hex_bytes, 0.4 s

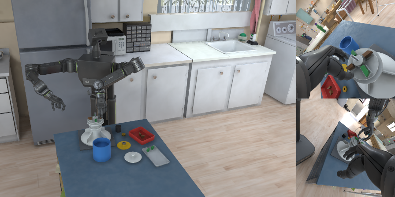R -576 999 1775, 0 100 0, 100 0 5, 44, tips 13 11 105, 20 68 105, 6 68 105, -8 33 56, -18 33 50. L -284 1009 1736, 0 100 0, -25 0 97, 42, tips 12 -12 104, 20 -66 105, 5 -66 105, -8 -34 56, -18 -33 50. Base. Camera 1202, 2 45 89, 100 -4 0

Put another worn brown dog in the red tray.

80080080080080080074E8008008008008008008008008008008008008008008007FC8088868007FF839E458007578028018858028008B2802800800800800800800800800800
